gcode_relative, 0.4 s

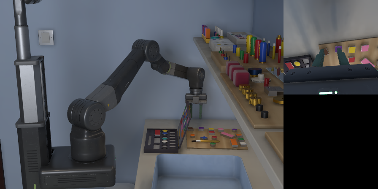R 606 438 79, 0 -4 -100, 98 -21 1, 37. Base. Camera 182 -1568 731, 7 97 -25, 100 -7 -2

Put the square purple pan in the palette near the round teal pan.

G91 G1 X30.1 Y-26.5 Z-18.0 A1.6 B0.0 C-0.7 S36.9
